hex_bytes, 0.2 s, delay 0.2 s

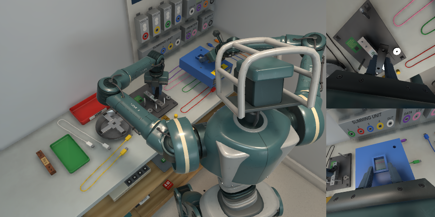R 192 824 1044, -47 71 52, 73 -1 68, 41. L -50 917 902, 0 100 1, 99 1 -13, 21. Base. Camera 1003, -2 76 65, 100 2 0

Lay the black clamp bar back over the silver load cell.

800800800800800800B8376987D7D580A80EA82FEF800800800
